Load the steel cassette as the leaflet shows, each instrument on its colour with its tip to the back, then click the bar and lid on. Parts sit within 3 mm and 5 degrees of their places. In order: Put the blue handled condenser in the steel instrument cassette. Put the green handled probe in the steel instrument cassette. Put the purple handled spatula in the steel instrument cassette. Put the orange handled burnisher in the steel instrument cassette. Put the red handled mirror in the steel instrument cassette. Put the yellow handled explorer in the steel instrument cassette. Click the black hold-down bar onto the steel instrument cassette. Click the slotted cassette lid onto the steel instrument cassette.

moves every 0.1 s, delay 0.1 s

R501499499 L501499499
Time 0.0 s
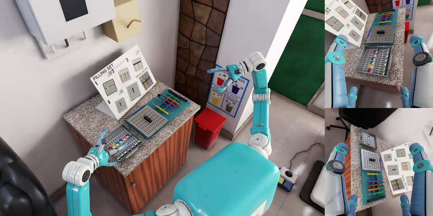C548 R566677453411543486482494598126t500427623i572500623m500572623r428500623e644719469 L447705376530553580592462490126t500573623i573500623m500427623r427500623e432741302

R501497499 L501497499
R501494499e501496499 L501494499e501495497
R501490498e502492498 L501490499e502490495
R501487498e503488497 L501486498e502486494
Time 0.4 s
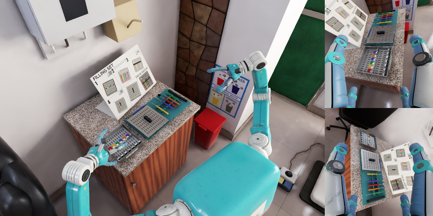C548 R566675453411543486482494598126t500427623i572500623m500572623r428500623e644717468 L448703376530553580592462490126t500573623i573500623m500427623r427500623e432738301

R501484498e503485497 L501484499e502483494
R501480499e502482497 L500480499e503480494
R501476498501500501500e502478496 L501476498501500501500e503476494
R501474499e502476496 L501474499e503474495
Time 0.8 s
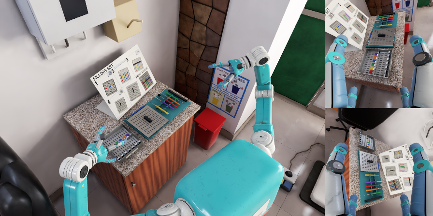C548 R567666452411543486482494598126t500427623i572500623m500572623r428500623e645708467 L448695376530552580592462490126t500573623i573500623m500427623r427500623e433729298

R501473500e501475496 L500473500e502473496
R501476500e500477497 L500475499e502476497
R501479499e501480497 L501478499e502479497
R500481499e501482497 L501481499e502481497
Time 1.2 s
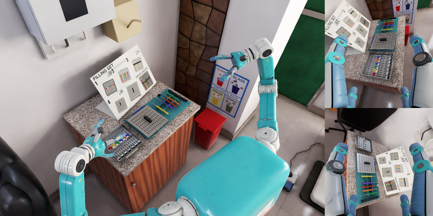C548 R567656452411543486482494598126t500427623i572500623m500572623r428500623e645699465 L448684376530552580592463490126t500573623i573500623m500427623r427500623e434718297

R500483499e501484498 L500483499e502483497
R500483499e501484498 L500483499e502483498
R501481499e502482497 L501482500e502482498
R501480499e501482497 L501481500e502481498
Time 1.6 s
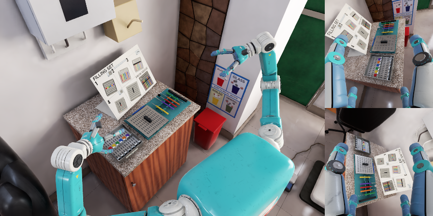C548 R567649452411543486482494598126t500427623i572500623m500572623r428500623e646691464 L448677376530552580592463490126t500573623i573500623m500427623r427500623e435711296

R501480500e501482498 L500480499e502480498
R500481500e502481498 L500480499e502480497
R500480499e502481497 L500480499e502480497
R501480499e501481498 L501480499e502480498
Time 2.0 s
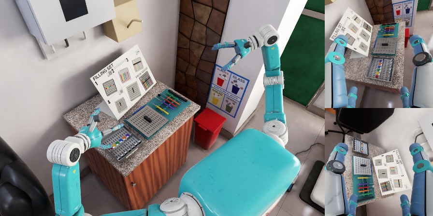C548 R567641452411543486482494598126t500427623i572500623m500572623r428500623e646683463 L448669376530552580592463490126t500573623i573500623m500427623r427500623e436702295

R501479499e501480498 L501479499e502479498
R501477500e501478498 L501478500e502477498
R500476500e501477498 L500476500e502476498
R500476500e501477498 L500476500e502475498
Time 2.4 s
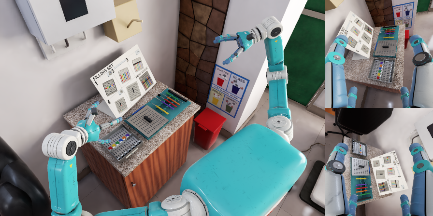C548 R567632452411543486482494598126t500427623i572500623m500572623r428500623e646674462 L448660376530552580592463490126t500573623i573500623m500427623r427500623e437692294

R500476499e501477498 L500476499e502476498
R500476499e501477498 L500476499e501476498
R500479499e501480498 L500479500e501479498
R501483500e501483499 L501482500e501482498
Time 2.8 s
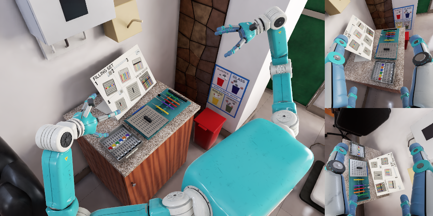C548 R566623452411543486482494598126t500427623i572500623m500572623r428500623e647664461 L448651376530552580592463490126t500573623i573500623m500427623r427500623e437682293

R501481500e501482499 L501480499e501481498
R501479499500500500500e501480499 L501479499e501480498
R500479499e501479498 L500479499e502478498
R500477500e501478498 L500478500e502476498
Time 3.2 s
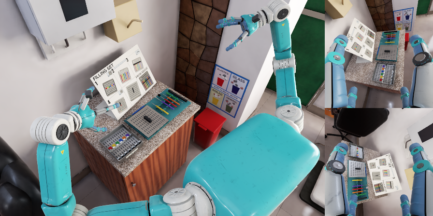C548 R566614452411543486482494598126t500427623i572500623m500572623r428500623e647656461 L448643376530552580592463490126t500573623i573500623m500427623r427500623e438673292

R501476500e501477499 L500476500499500499500e501476498
R501476499e501477499 L500476499e501476498
R500477499e501477499 L501476499500500500500e501477498
R500477500e501477499 L501477499e501477497
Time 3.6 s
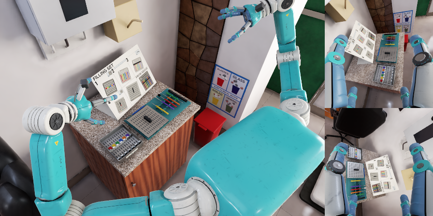C548 R566605453411543486482494598126t500427623i572500623m500572623r428500623e647646460 L448633376530553579592462490126t500573623i573500623m500427623r427500623e438663292

R500476500e501476499 L500476500e501476498
R501476499e501477499 L500476500e501476497
R501478499e501478499 L500477499e501477497
R500482499e502481499 L501481499e501480496
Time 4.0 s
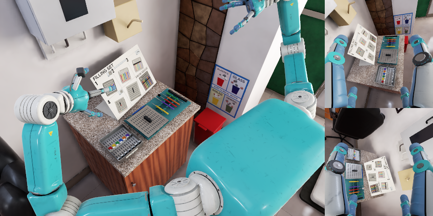C548 R566595453411543486482494598126t500427623i572500623m500572623r428500623e648636460 L447623376530553579592462490126t500573623i573500623m500427623r427500623e438652291

R500485500e503485499 L500485499e501484496
R501489500e502489500 L500489499e500488497
R501493499e501493500 L500493500e500493498
L501496500e500497499
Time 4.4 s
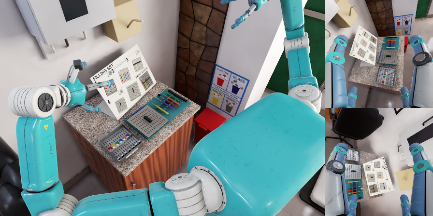C548 R566591453411543486482494598126t500427623i572500623m500572623r428500623e649631459 L447619376530553579592462490126t500573623i573500623m500427623r427500623e439647289

hold
hold
hold
hold
B500500501
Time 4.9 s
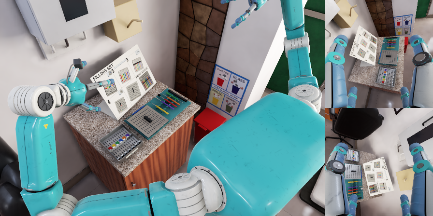C548 R566591453411543486482494598126t500427623i572500623m500572623r428500623e649631459 L447619376530553579592462490126t500573623i573500623m500427623r427500623e439647289

B501500507
B501500518
R500498500 B502500531
L501498497 B503501542
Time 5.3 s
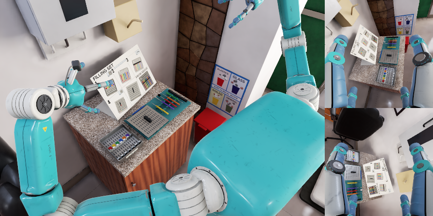C548 R561591453412543482477494597126t500427623i572500623m500572623r428500623e643631463 L446619371527553581592462494126t500573623i573500623m500427623r427500623e441647284

R499498499 L500499498 B504503551
L499500499 B505504560
B507505567
B507507570
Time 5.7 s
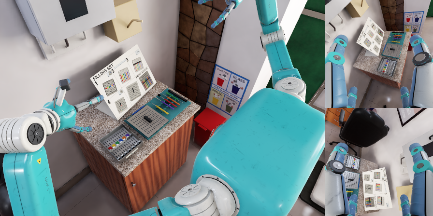C548 R540591451416543467460494592126t500427623i572500623m500572623r428500623e619631476 L441619349512553584592462511126t500573623i573500623m500427623r427500623e452647262

R499499499500500499500 B506509570
B506512569
B507514569
B507517567
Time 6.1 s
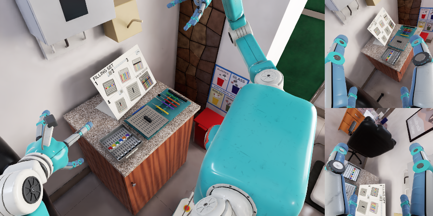C548 R514591443426544449440494580126t500427623i572500623m500572623r428500623e584631485 L441619322492552585587462532126t500573623i573500623m500427623r427500623e472647240

B507519563
B507521558
B507523550
L500499500 B507525542
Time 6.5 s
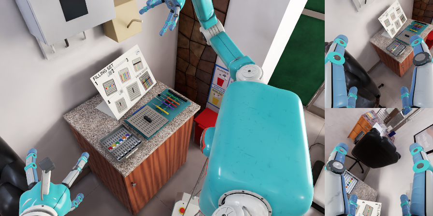C548 R494591432438544435426494567126t500427623i572500623m500572623r428500623e555631487 L446619299476553582579462548126t500573623i573500623m500427623r427500623e492647224

B507527533
R501499500 B506528521
L500498501 B505529508
R503498501
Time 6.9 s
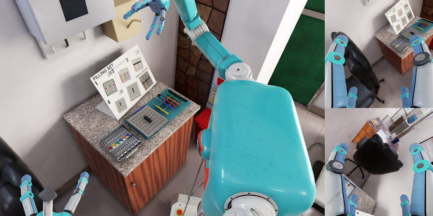C548 R485591426443544431421494561126t500427623i572500623m500572623r428500623e543631486 L448619290470553580575462554126t500573623i573500623m500427623r427500623e500647220

hold
hold
hold
hold
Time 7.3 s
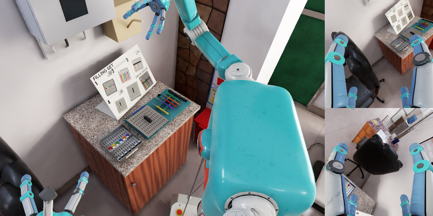C548 R486591426443544431421494561126t500427623i572500623m500572623r428500623e543631486 L448619290470553579575462554126t500573623i573500623m500427623r427500623e500647220

hold
hold
R497507502497501497500t500502500i498500500m500498500r502500500 B500500500
R491518505493503492500t500511500i489500500m500489500r511500500
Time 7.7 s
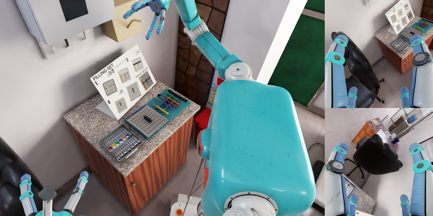C548 R485592427443544430422496562126t500428623i572500623m500572623r428500623e544632487 L448619291470553580575462554126t500573623i573500623m500427623r427500623e500647220

R486532509488505487500t500512500i488500500m500488500r512500500
R480541512484508483500t500511499i489500499m500489499r511500499
R476550515480510480500t500507499i490500499m500490499r510500499
R478554516477512479500t500506500i489500500m500489500r511500500
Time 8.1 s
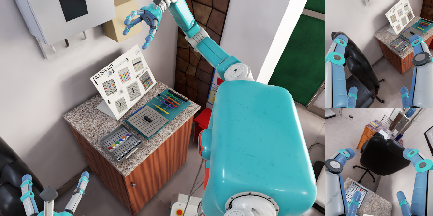C548 R477609432445540426432529567103t500441623i558500623m500558623r442500623e547645489 L448619291470553580575462554126t500573623i573500623m500427623r427500623e500647220

R481556517475515479500t500505500i488500500m500488500r512500500
R483557518473517478500t500505500i488500500m500488500r512500500
R485558518471519478500t500506500i488500500m500488500r512500500
R486557518471520478500t500508500i488500500m500488500r512500500
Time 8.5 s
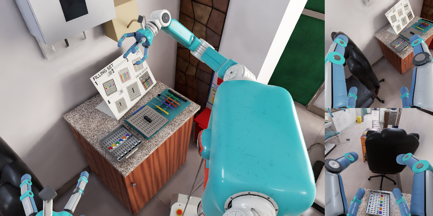C548 R468634439439528426464573558083t500448623i544500623m500544623r456500623e557663490 L448619291470553580575462554126t500573623i573500623m500427623r427500623e500647220

R489555518471522478500t500509500i488500500m500488500r512500500
R491555517471523478500t500509500i488500500m500488500r512500500
R493554517471524478500t500510500i488500500m500488500r512500500
R493552517472525477500t500512500i488500500m500488500r512500500
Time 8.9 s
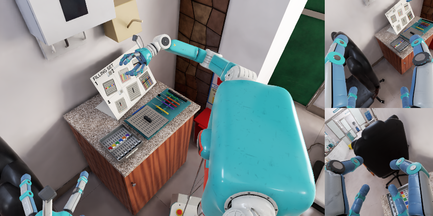C548 R463658448424521439507597524059t500459623i531500623m500531623r469500623e570674490 L448619291470553580575462554126t500573623i573500623m500427623r427500623e500647220

R494549516474526478500t500512500i488500500m500488500r512500500e522498503
R496546514476525478500t500512500i488500500m500487500r513500500e515492504
R498543513478524479500t500512500i494500500m500494500r506500500e507498501
R498540514480524479500t500512500i494500500m500494500r506500500e503510497
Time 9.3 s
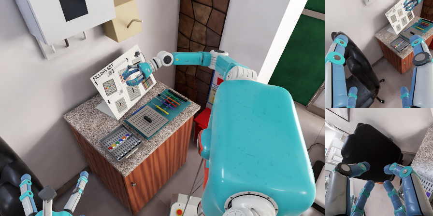C548 R460679455413529460539590480032t500473623i519500624m500518624r482500624e577673491 L448619291470553580575462554126t500573623i573500623m500427623r427500623e500647220

R498541514481524478500t500512500
R498545516481527476500t500505497i488500495m500487495r513500495
R499548517482529473500t500501500i498500500m500498500r502500500
R501548518484530471500t500505498i492500496m500493496r507500496
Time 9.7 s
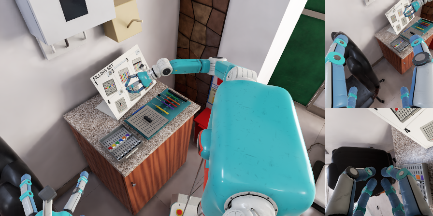C548 R459699462416551482550562440014t500483622i511500621m500510621r490500621e574683486 L448619291470553580575462554126t500573623i573500623m500427623r427500623e500647220

R503548519486529469500t500514494i483500490m500484490r516500490
R505547519487529468500t500502501i503500501m500504501r496500501
R507546518489528468500
R510544517490528467500
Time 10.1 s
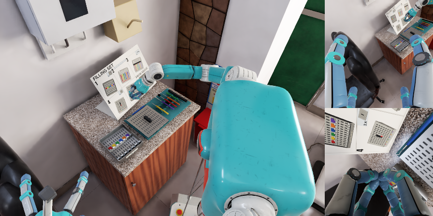C548 R462721470444583499538525411010t500487622i510500621m500511621r490500621e563688481 L448619291470553579575462554126t500573623i573500623m500427623r427500623e500647220

R511541516492527466500i505500502
R511537513493525468500
R511531509495521472500
R509522506497516479500
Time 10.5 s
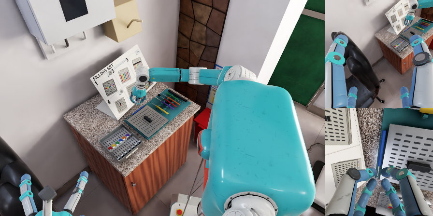C548 R467738476488599501509503400016t500485623i515500623m500515623r485500623e547687475 L448619291470553579575462554126t500573623i573500623m500427623r427500623e500647220

R507513503498511487500
R504505501499505494500
hold
hold
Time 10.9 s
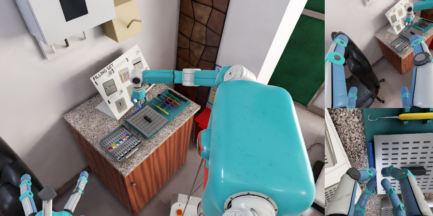C548 R469742477500600500500500400016t500485623i515500623m500515623r485500623e542686472 L448619291470553579575462554126t500573623i573500623m500427623r427500623e500647220

hold
hold
hold
R501498500
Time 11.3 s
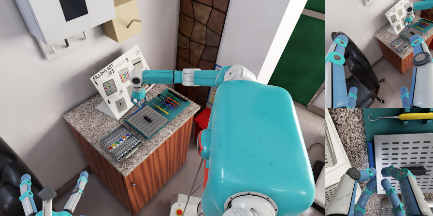C548 R469742477500600500500500400016t500485623i515500623m500515623r485500623e542686472 L448619291470553580575462554126t500573623i573500623m500427623r427500623e500647220

hold
R501498500
hold
hold
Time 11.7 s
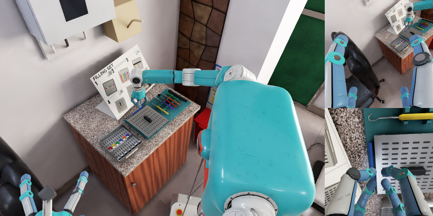C548 R469742477500600500500500400016t500485623i515500623m500515623r485500623e542686472 L448619291470553580575462554126t500573623i573500623m500427623r427500623e499647220

R502505496
R503512491
R503517487500499500500
R503519484
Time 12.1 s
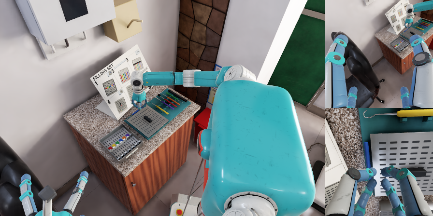C548 R470747474500600500500500400016t500485623i515500623m500515623r485500623e542689471 L448619291470553580575462554126t500573623i573500623m500427623r427500623e499647220

R506518482500499500500
R508513482
R508506487
R508502491
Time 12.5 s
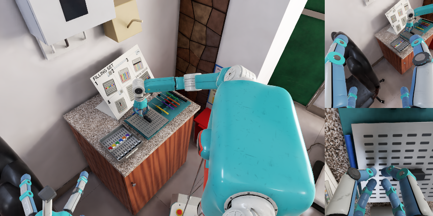C548 R472753467500600500501500400016t500485623i515500623m500515623r485500623e545693469 L448619291470553580575462554126t500573623i573500623m500427623r427500623e499647220

R508499493
R508498493
R508498494
R507499495
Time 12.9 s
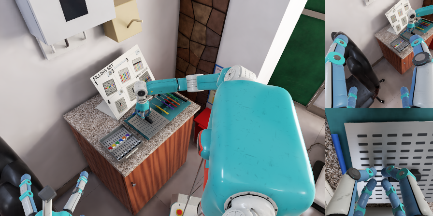C548 R475753464500600500501500400016t500485623i515500623m500515623r485500623e548694469 L448619291470553580575462554126t500573623i573500623m500427623r427500623e499647220

R504499497
hold
Rm500500501
hold
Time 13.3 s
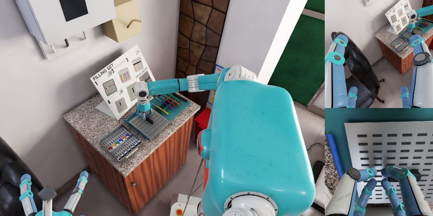C548 R476753463500600500501500400016t500485623i515500623m500515623r485500623e549694470 L448619291470553580575462554126t500573623i573500623m500427623r427500623e499647220

R500498501t500498500i503500501m500502501r498500501
R495494507m500503500r498500500
R489490516i503500500
R483488526500499500500i501500500m500501500r499500500
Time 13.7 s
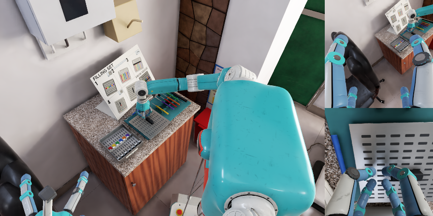C548 R474751466500600500501500400020t500483623i517500624m500517623r484500623e546693470 L448619291470553580575462554126t500573623i573500623m500427623r427500623e499647220

R480488533
R482492530
R487496522
R493499512
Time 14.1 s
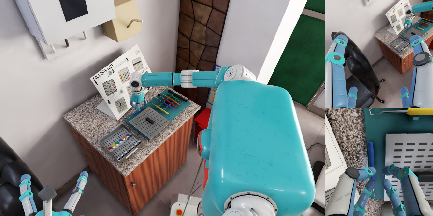C548 R466748478500600499502499400021t500483623i517500623m500517624r483500623e538686469 L448619291470553580575462554126t500573623i573500623m500427623r427500623e500647220

Ri499500500
hold
hold
R501505500
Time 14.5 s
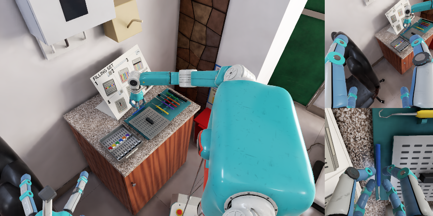C548 R466748480500600500502500400021t500483623i517500623m500517624r483500623e537686469 L448619291470553580575462554126t500573623i573500623m500427623r427500623e499647220

R500511500
R500513500
R500511500501500500500
R500510500
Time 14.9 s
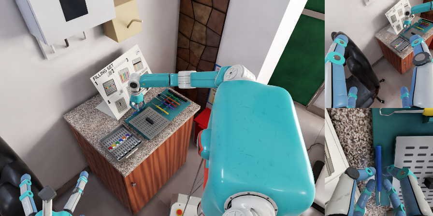C548 R465754480500600500502500400021t500483623i517500623m500517624r483500623e536687467 L448619291470553580575462554126t500573623i573500623m500427623r427500623e499647220

R500508500
R501505499
hold
R501499500
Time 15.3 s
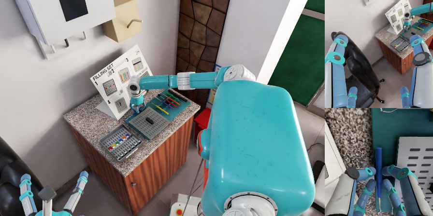C548 R465757480500600500502500400021t500483623i517500623m500517624r483500623e535687466 L448619291470553580575462554126t500573623i573500623m500427623r427500623e499647220

hold
Rt500504500i495500500m500495500r504500500
Rt500505500i494500500m500494500r505500500
R501498501t500505500m500494500r505500500
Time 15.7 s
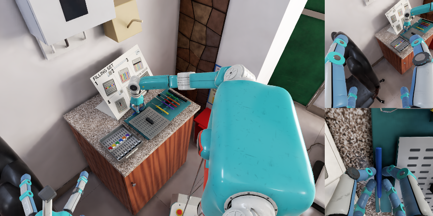C548 R465757480500600501502501400016t500486623i514500624m500515624r485500623e535687466 L448619291470553580575462554126t500573623i573500623m500427623r427500623e499647220

Rt500501500i498500499m500495499r505500500
Rt500504498i493500496m500492496r506500497
Rt500510494i484500491m500484491r515500492
Rt500516490i477500485m500477484r522500485
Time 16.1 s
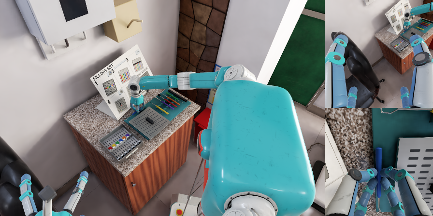C548 R465756480500600501502501400009t500489623i511500623m500511623r488500623e535687466 L448619291470553580575462554126t500573623i573500623m500427623r427500623e499647220

Ri479500487m500479486
Rt500514491i478500485m500477484r522500485
Ri477500485
hold
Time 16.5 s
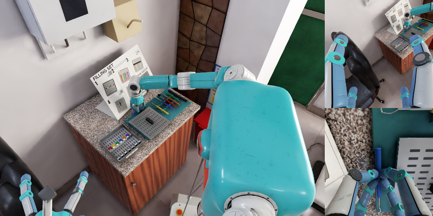C548 R465757480500600501502501400008t500489622i511500623m500511623r488500623e535687466 L448619291470553580575462554126t500573623i573500623m500427623r427500623e499647220

hold
R501493500
R501486499500499501500
R500475497501497502500
